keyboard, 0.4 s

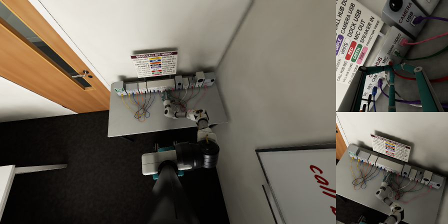R -31 1160 691, -12 24 96, 3 97 -24, 3, tips 0 -7 198, 7 4 199, -7 4 199. Base. Camera 1202, 0 93 36, 100 0 0

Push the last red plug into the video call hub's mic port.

> a1 w8 x3 thumb 0 2 0 index -3 -2 -1 middle 3 -2 -2
